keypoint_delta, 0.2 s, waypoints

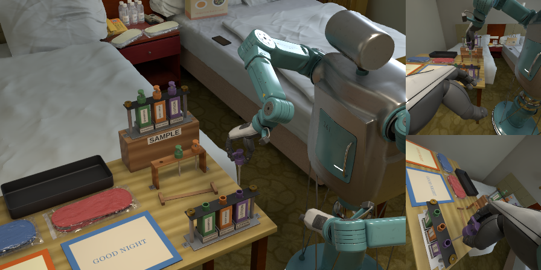R 102 943 1255, 0 100 1, -86 -1 51, 25, tips 15 27 124, 24 66 126, 7 67 125. L 314 968 985, 38 77 52, 81 0 -59, 58, tips 15 -10 124, 24 -83 125, 7 -83 125. Base. Camera 1220, -1 56 83, 100 1 0

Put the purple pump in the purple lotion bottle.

R504510497485500508513500494t501509498i499495499m500495498 L500500500503500498496500503t500500500i500500500m500500500 B500500500
